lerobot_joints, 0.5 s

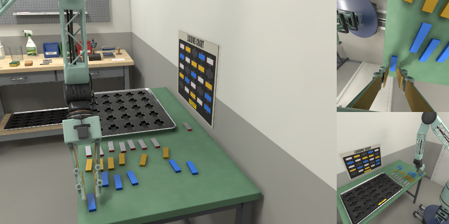R joints -22 44 140 -75 34 5, 501 -10 46, 2 -57 -82, 100 5 0, 30. Torso joints 227. Base. Camera 534 -812 651, 26 88 -39, 96 -28 0
{"j1.pos": -21.5, "j2.pos": 43.5, "j3.pos": 139.8, "j4.pos": -75.4, "j5.pos": 33.8, "j6.pos": 5.2, "grip.pos": 17, "t1.pos": 227.0, "forward.pos": 0.0, "left.pos": 0.0, "turn_left.pos": 0.0}

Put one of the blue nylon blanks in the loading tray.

{"j1.pos": -21.6, "j2.pos": 45.2, "j3.pos": 139.8, "j4.pos": -78.3, "j5.pos": 33.8, "j6.pos": 8.6, "grip.pos": 17, "t1.pos": 227.0, "forward.pos": 0.0, "left.pos": -0.1, "turn_left.pos": 0.0}
